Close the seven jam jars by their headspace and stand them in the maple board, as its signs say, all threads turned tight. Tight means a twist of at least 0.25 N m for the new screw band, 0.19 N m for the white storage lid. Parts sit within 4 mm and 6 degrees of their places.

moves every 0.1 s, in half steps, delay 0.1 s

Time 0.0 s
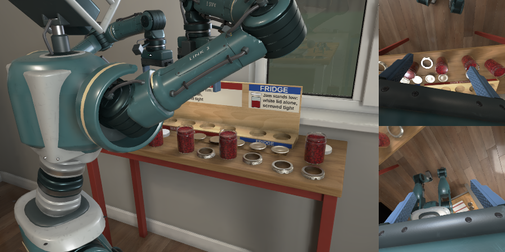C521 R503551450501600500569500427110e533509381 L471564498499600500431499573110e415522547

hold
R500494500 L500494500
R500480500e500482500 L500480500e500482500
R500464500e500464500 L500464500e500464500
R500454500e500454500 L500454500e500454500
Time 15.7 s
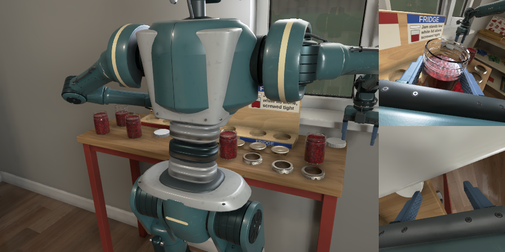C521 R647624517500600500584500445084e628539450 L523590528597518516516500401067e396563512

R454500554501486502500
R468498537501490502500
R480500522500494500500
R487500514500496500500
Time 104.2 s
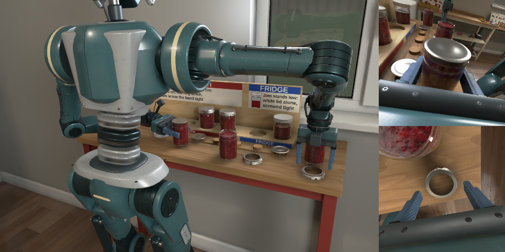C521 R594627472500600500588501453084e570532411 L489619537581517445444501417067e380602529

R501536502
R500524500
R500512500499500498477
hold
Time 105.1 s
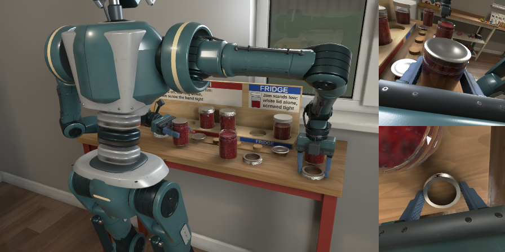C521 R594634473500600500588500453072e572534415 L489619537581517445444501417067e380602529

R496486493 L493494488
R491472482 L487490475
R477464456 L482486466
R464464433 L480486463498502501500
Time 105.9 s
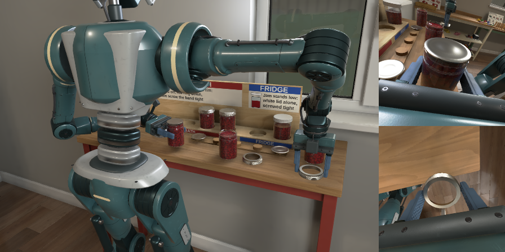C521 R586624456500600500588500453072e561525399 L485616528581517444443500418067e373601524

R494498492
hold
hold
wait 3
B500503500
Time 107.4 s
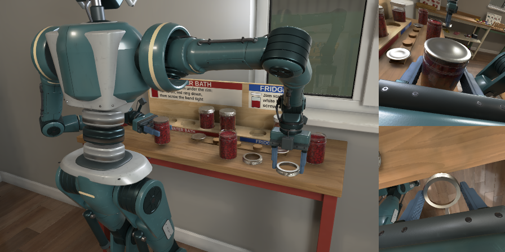C521 R567624465500600500588500453072e543524408 L467616538581517444443500418067e355601534

B501533501
B501530500
B500525500
B500520500
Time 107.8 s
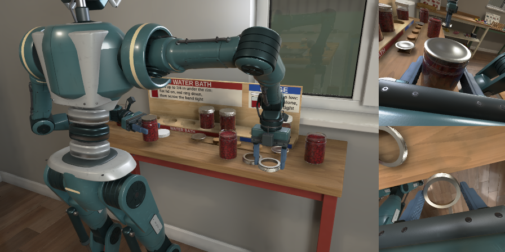C521 R555624472500600500588500453072e531524415 L455616545581517444443500418067e344601540

B500514500
B500508500
hold
hold
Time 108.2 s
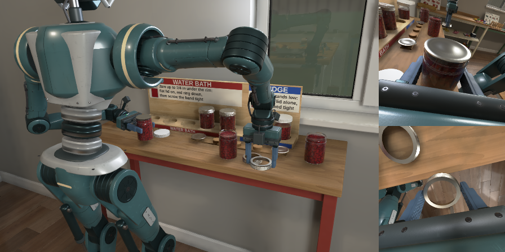C521 R552624474500600500588500453072e528524417 L451616546581517444443500418067e340601542

hold
hold
hold
R494490510 L505506509
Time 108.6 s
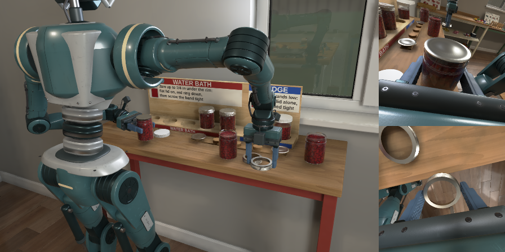C521 R552624473500600500588500453072e528524416 L452616546581517444443500418067e340601542

R488478524 L508512516500498500500
R480460547 L508512516
R472444567 L507510512
R465432580 L504504507
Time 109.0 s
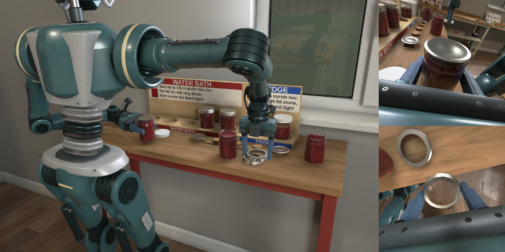C521 R549617481500600500588500453072e528524417 L453619549582517445444500417067e342601543

R461428584
R456434584
R447444584
R432464581
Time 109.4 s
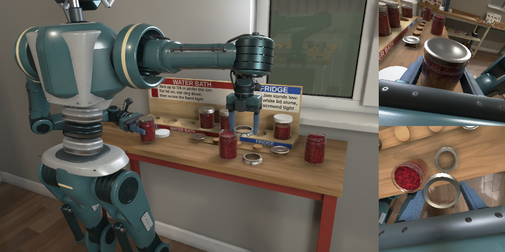C521 R540602499500600500588500453072e534528424 L453619550582517445444500417067e343602543

R417484578500498500500
R409496575500488500500
R406500575501476502500e534528602
R406502575501462502500e526528613
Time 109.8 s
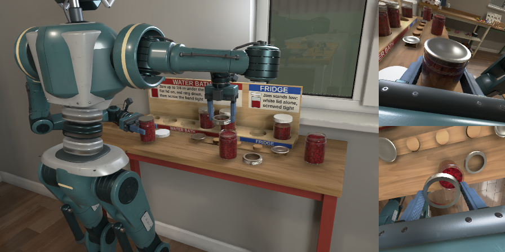C521 R518599518500600500592500462072e544536447 L453619550582517445444500417067e343602543

R408500574501452502500
R405502573501448502500
R406502575501448502500
R408500574500448500500
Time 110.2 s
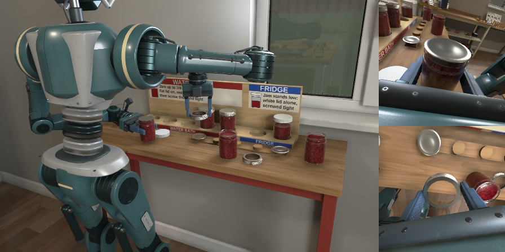C521 R500599532500600500600500493072e546541467 L453619550582517445444500417067e343602543

R408500574500448500500
R405500573501448502500
R405500573501448502500
R402502568501448502500e442502608
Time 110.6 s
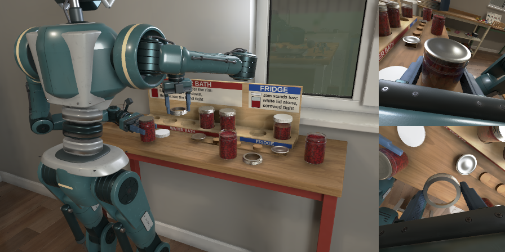C521 R480599548500600499595500532072e539546496 L453619550582517445444500417067e343602543

R400504555501448502500
R398510529503450501500
R401516505501452502500
R419516493501462502500
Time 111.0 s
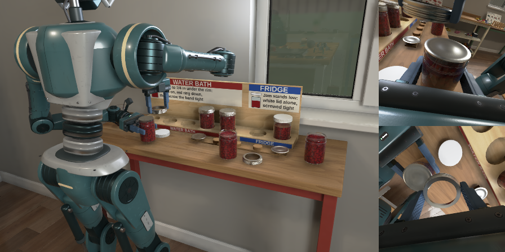C521 R458601557501600500575500566072e525547517 L453619550582517445444500417067e343601543

R443514490501474502500
R466508491501484502500
R481504494500492500500
R492502498
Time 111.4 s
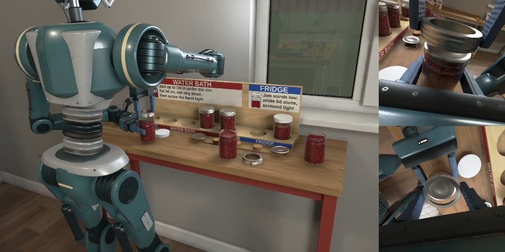C521 R447603555500600500562500579072e517549524 L453619550582517445444500417067e343601543

hold
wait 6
R502502499
R504506498
R505510497
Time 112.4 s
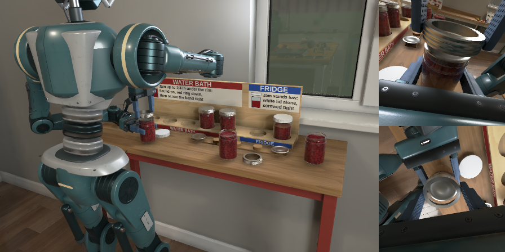C521 R446603555500600500562500579072e516549525 L453619550582517445444500417067e343601543

R505510497
R503510496
R501510497
R500510500
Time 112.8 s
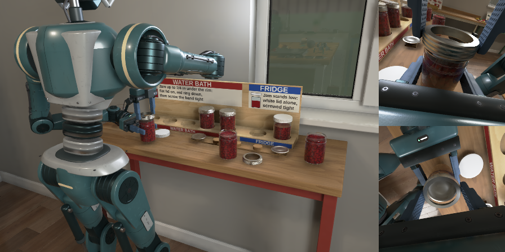C521 R447606554500600500562500579072e517551524 L453619550582517445444500417067e343601543

R500510500
R500512500 L500496500502500499500
R500512500
R500510500498512501500 L500496500502498499500
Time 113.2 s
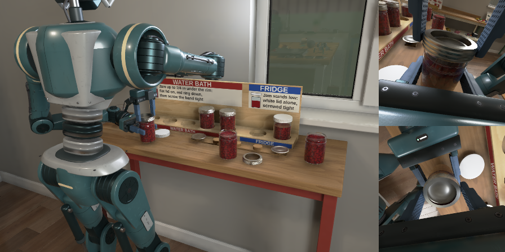C521 R447608554500600500562500579072e517551524 L453619550582517445444500417067e343601543

R500506500500538500500 L500496500500496500500
R500504500500568500500 L502498499500492500500
R500504500500592500500 L503496501499488498500
R500504500502606499500 L501496502499486498500
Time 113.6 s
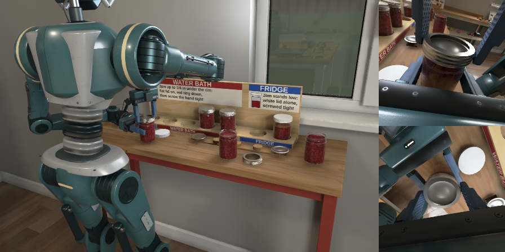C521 R447609554500600499581500559072e517553523 L453619550583518448447500415067e342601542

R501502502501612497500e495530491 L501496502498486501500
R503504501501614497500 L501496502498486501500
R502504499501614497500 L501498502498486501500
R502504499501614497500 L501498502500486500500
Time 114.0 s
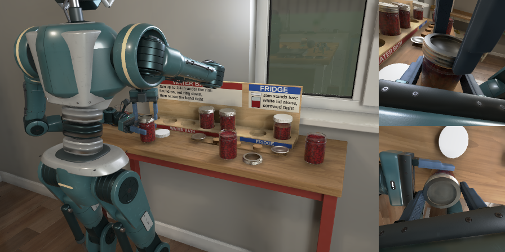C521 R447609554499600500598501482072e516559521 L454619550589517457456501410067e339602537

R502504499499612498500 L501496502500486500500
R502504499499612498500 L501496502500486500500
R502504499498614496500e495512498 L501496502500486500500
R500504500498614496500 L501498502500486500500
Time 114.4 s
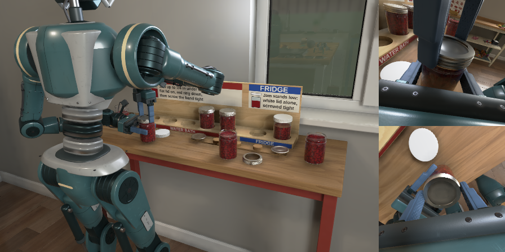C521 R447609554499600500553501415072e515564519 L454619551593517466466500406067e337602533

R500504500501612497500e499498503 L499498503500486500500
R500504500501612497500e501498502 L499498503501486502500
R502504499499614498500e504490503 L501496502500486500500
R500504500499614498500 L500498500502486499500
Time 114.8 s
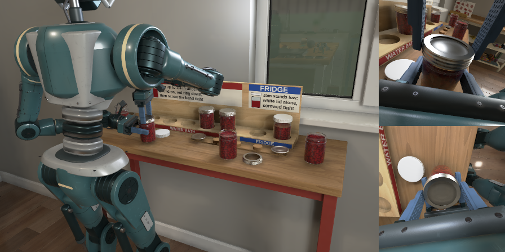C521 R447609554500600500472500404072e515565520 L454619551596517477477500403067e335602529

R500504500499612498500e500500500 L500496500502486499500
R500504500500612500500 L500496500502486499500
R500502500500614500500e501504497 L500496500502486499500
R500504500499614498500e503498501 L500496500502488499500
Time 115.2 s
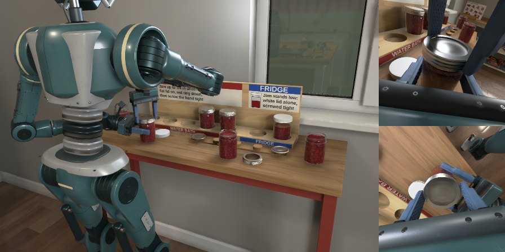C521 R447609554500600500410500456072e515565520 L454619552598518488488499401067e334601524

R501504502499612498500 L500498500501488497500
R501504502499612498500e500500500 L500496500501486497500
R503502501500614500500 L500496500502486499500
R503502501502614499500e502498499 L500496500502486499500
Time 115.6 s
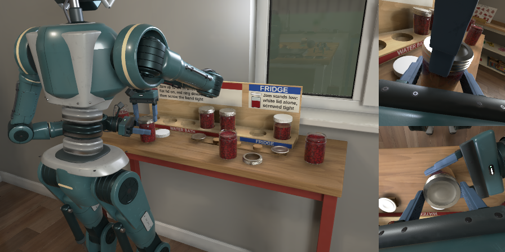C521 R447610554500600500407500537072e514565520 L454620553598518498498499400067e334601519

R502504499501614497500e500500500 L497498499502486499500
R501502502499606498500 L498496501501488497500
R503504501499592498500 L498498501502490499500
R503504501499570498500 L498498501502492499500
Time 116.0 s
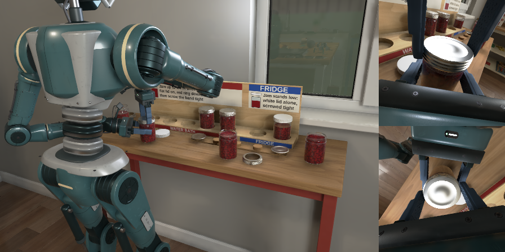C521 R447610554500600500464500593072e514566519 L454619553598518508508499400067e334601514

R503502501499546498500 L497496499502494499500
R503502501499528498500 L497496499502496499500
R504502500499518498500
R504504500499512498500
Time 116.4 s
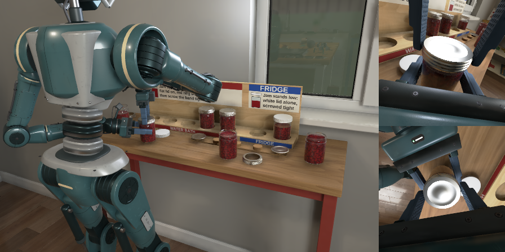C521 R447610554500600500501500600072e513570518 L454619553598518513513499401067e335601511

L498498501502498499500
hold
R503502501
hold
R503502501500504500510
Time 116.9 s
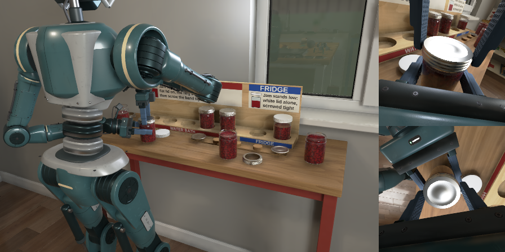C521 R447610554500600500505500600072e513570518 L454619553598518512512499401067e335601511

R503502501500504500507
hold
hold
R498498501500482500500
